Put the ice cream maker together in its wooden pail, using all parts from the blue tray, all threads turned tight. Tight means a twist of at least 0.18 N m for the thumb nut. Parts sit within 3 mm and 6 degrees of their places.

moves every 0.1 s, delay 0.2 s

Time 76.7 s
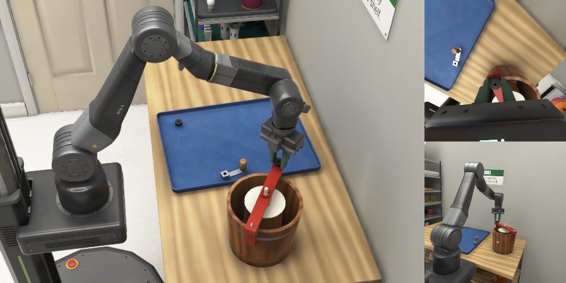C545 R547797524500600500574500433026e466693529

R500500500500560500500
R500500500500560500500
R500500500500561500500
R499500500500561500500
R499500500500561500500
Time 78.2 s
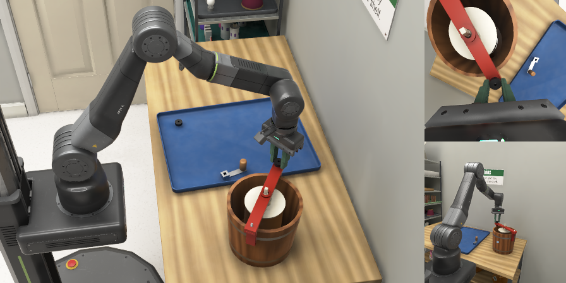C545 R547797524500600500437500577026e466693529

hold
hold
hold
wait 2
R499499500500475500500
R499499500500450500500
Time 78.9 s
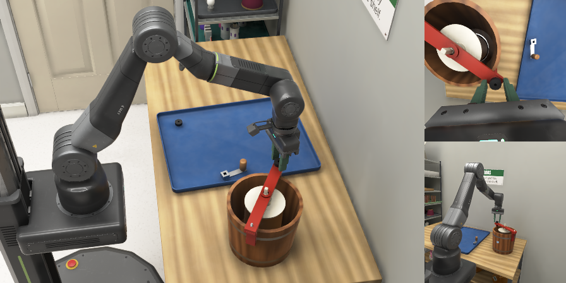C545 R547797524500600500464500593036e466693529

R499499500500440500500
R499499500500440500500
R499499500500440500500
R499499500501440500500
R499499500501439500500
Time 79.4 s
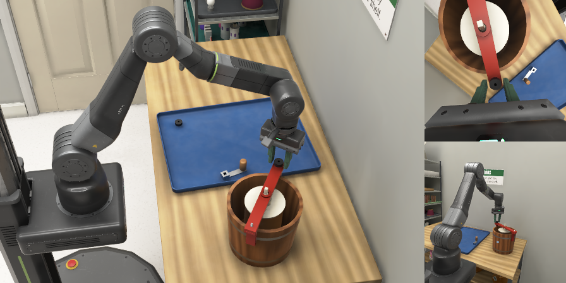C545 R547797524500600500408500539036e466693529

R499499499500439500500
R499500499500440500500
R499500500500440500500
R499499500500439500500
R498499500500439500500
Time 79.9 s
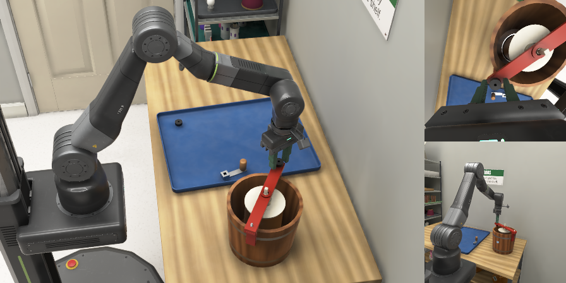C545 R547797524500600500425500434036e466693529

R499499500500440500500
R499499500500440500500
R499499500500439500500
R499500500500439500500
R499500500500440500500
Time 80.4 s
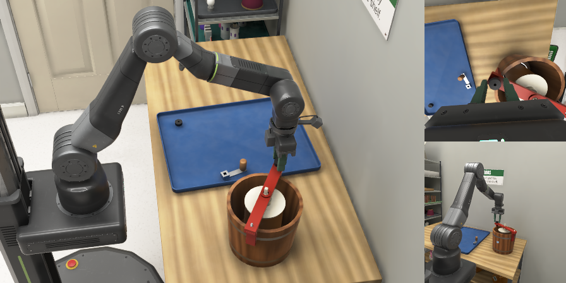C545 R547797524500600500538500407036e466693529

R499499500500440500500
R499499500500439500500
R499499500500439499500
R499499500500440499500
R499499500500440500500
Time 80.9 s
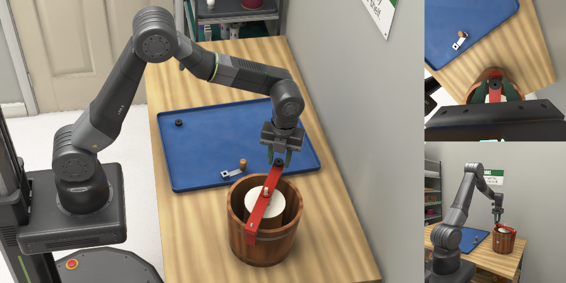C545 R547797524500600500600500495036e466693529

R499500500500439500500
R499500500500439500500
R498499500500440500500
R499499500500444500465
R499499500500464500500
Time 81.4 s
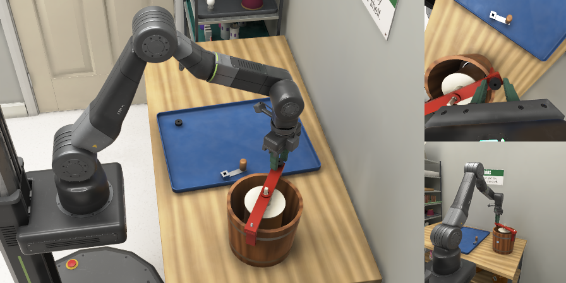C545 R547797524500600500557500582036e466693529

hold
R499499500500498500500
hold
hold
R499499500500525500500
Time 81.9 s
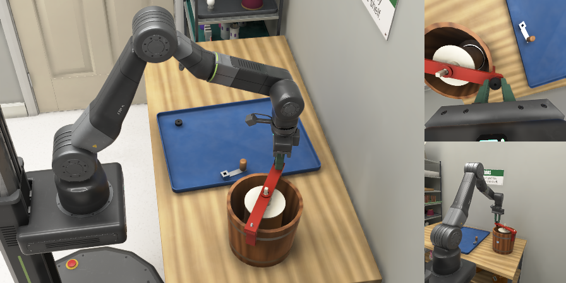C545 R547797524500600500507500600025e466693529

R499499500500550500500
R499499500500560500500
R499499500500561500500
R499499500500561500500
R499499500500560500500
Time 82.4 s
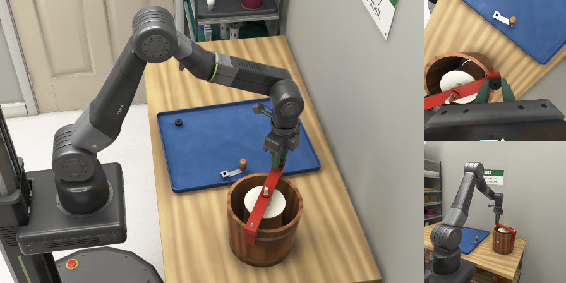C545 R547797524500600500569500572025e466693529

R499499500500560500500
R499499500500561500500
R499499500500561500500
R499499500500560500500
R499499500500560500500
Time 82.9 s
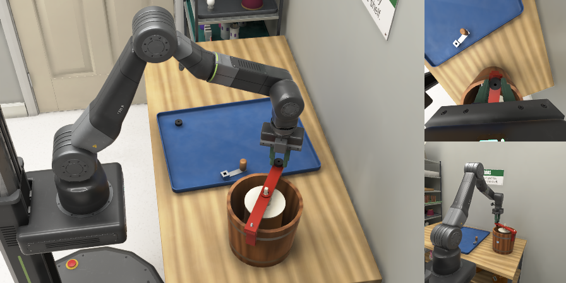C545 R547797524500600500591500458025e466693529

R499499500500561500500
R499499500500561500500
R499499500500561500500
R499499500500560500500
R499500500500560500500
